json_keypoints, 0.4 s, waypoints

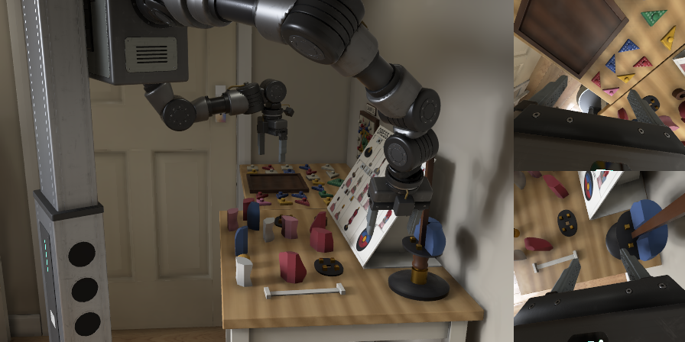R 392 -566 154, 22 36 -91, 87 -50 1, 73. L 566 131 141, 0 0 -100, 0 -100 0, 110. Base. Camera -397 -1294 556, 52 81 -26, 84 -53 1
{"right": {"points": [365.7, -608.9, 262.8, 351.6, -542.5, 153.4, 432.4, -588.9, 154.6]}, "left": {"points": [566.0, 131.8, 261.5, 565.5, 66.5, 141.6, 565.6, 196.5, 141.3]}, "base": [0.0, 0.0, 0.000]}

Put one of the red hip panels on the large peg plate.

{"right": {"points": [380.2, -506.1, 247.7, 354.6, -443.9, 137.9, 441.2, -478.2, 137.8]}, "left": {"points": [570.4, 134.1, 261.3, 570.4, 68.8, 141.4, 570.4, 198.8, 141.1]}, "base": [0.5, 0.0, 0.000]}
